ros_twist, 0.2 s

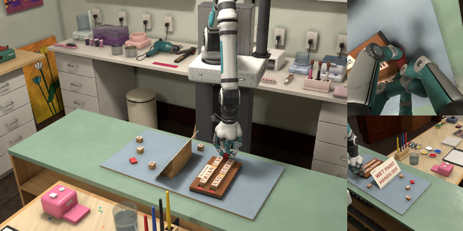R 478 171 49, 0 -1 -100, 2 100 -1, 19, tips 0 -21 146, -14 4 118, 8 11 147, -8 15 148, 20 7 91. Base. Camera 1795 496 927, -82 -34 -46, -37 93 -4

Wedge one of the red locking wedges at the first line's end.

twist: {linear: {x: 0.014, y: 0.000, z: 0.154}, angular: {x: 0.11, y: -0.02, z: -0.84}}
gripper: {position: 0.003}
thumb: {thumb_x: 0.000, thumb_y: 0.000, thumb_z: 0.000}
index: {index_x: 0.000, index_y: 0.000, index_z: 0.000}
middle: {middle_x: 0.000, middle_y: 0.000, middle_z: 0.000}
ring: {ring_x: 0.000, ring_y: 0.000, ring_z: 0.000}
little: {little_x: 0.000, little_y: 0.000, little_z: 0.000}
cmd_vel: {linear: {x: 0.000, y: 0.000}, angular: {z: 0.00}}
